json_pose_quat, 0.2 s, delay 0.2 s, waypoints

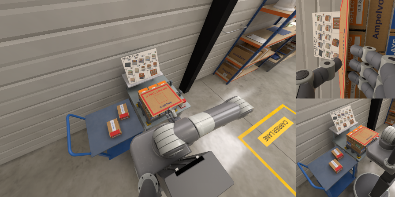R 313 -239 292, 99 -7 -12, -12 0 -99, 14, tips 0 -20 175, 30 17 178, 0 17 178, -30 17 178. Base. Camera 5 127 1131, 51 -24 -82, -42 -91 0
{"arm": {"position": [0.313, -0.239, 0.292], "rotation": [0.448, -0.514, 0.545, -0.488], "gripper": 0.014, "thumb": [0.000, -0.020, 0.175], "index": [0.030, 0.017, 0.178], "middle": [0.000, 0.017, 0.178], "ring": [-0.030, 0.017, 0.178]}, "base": [0.000, 0.000, 0.000]}

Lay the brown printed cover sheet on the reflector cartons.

{"arm": {"position": [0.307, -0.246, 0.306], "rotation": [0.473, -0.544, 0.524, -0.454], "thumb": [0.000, -0.019, 0.175], "ring": [-0.030, 0.016, 0.178]}, "base": [0.000, 0.000, -0.001]}
